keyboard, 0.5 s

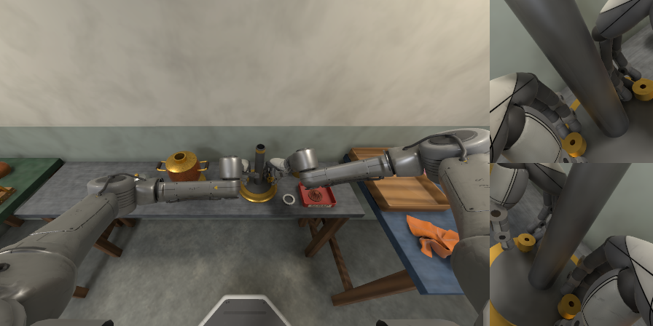R 116 631 500, -14 99 -8, -53 -1 85, 29, tips 15 28 134, 25 73 136, 7 74 135, -11 70 131. L 7 628 500, 11 99 2, -16 3 -99, 30, tips 15 -28 134, 25 -73 135, 7 -74 135, -11 -69 131. Base. Head 0 46. Camera 684, 0 72 69, 100 0 0

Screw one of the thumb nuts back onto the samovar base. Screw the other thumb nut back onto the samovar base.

R> d1 w1 k3 q16 j3 middle 0 -1 0 ring 0 1 0 L> s1 q43 l9 index 0 1 0 ring 0 -1 0
